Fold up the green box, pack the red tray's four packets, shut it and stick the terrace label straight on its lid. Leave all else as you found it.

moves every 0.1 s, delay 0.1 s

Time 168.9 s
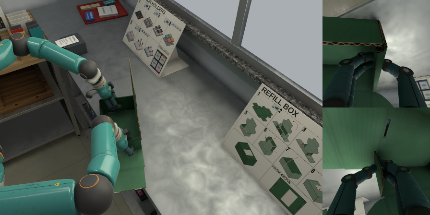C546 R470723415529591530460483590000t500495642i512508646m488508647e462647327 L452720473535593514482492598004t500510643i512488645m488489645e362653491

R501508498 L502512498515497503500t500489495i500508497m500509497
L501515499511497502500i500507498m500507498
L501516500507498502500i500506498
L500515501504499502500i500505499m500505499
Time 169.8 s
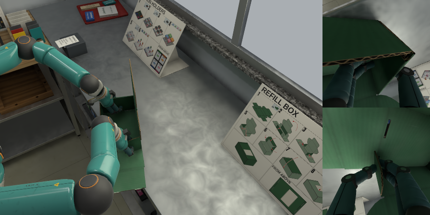C546 R470723415529591530460483590000t500495642i512508646m488508647e462647327 L452722472532588536477470593005t500512644i512489644m488490644e370653486

L499514501t500479489i500510497m500509497
R501506499 L499516501500500502500t500479488m500510497
L499519501501500502500t500481490i500513495m500512495e504505497
R501505499 L499521501
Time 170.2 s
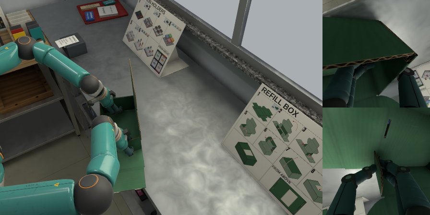C546 R470723415529591530460483590000t500495643i512508646m488508647e462647327 L453723472532587536477470593005t500512644i512490644m488491644e370654485

R501504499 L499520501
Ri500482491
hold
hold
R501505499t500514494i500483492m500480490 L498512503498500502500t500481491i500509498m500508498
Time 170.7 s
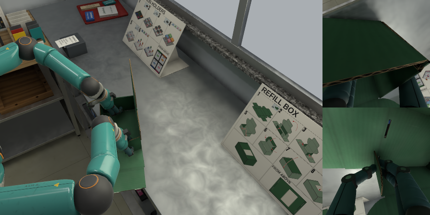C546 R470723414529591530460483590000t500495643i512508646m488508647e462647327 L453725472532587537477469592004t500514644i512492642m488493642e371654485

Rt500513494i500484492m500481490 L498508503496500502500
R500506499t500512495i500485493m500481491 L498503504492501501500t500483492i500507498m500507498
Rt500511495m500482491 L498497504487502499500t500483493m500507498
R501507499i500486493 L498493505481504497500t500484494
